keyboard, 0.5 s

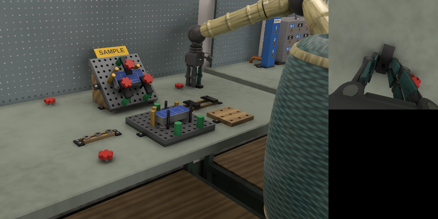R 159 468 1604, -1 100 0, -64 -1 -77, 37. Base. Camera 489, 1 36 93, 100 -3 0

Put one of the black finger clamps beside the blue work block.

> x37
